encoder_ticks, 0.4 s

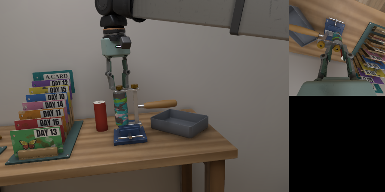R joints -44 100 240 232 0 -100 26, 706 641 174, 0 0 -100, -32 95 0, 30. Torso joints 542. Camera 10 642 299, 97 -11 -24, -12 -99 -6
1544,3191,240,232,2048,906,2342,30,542

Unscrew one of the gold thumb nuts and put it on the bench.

1543,3191,240,232,2047,906,3052,30,542
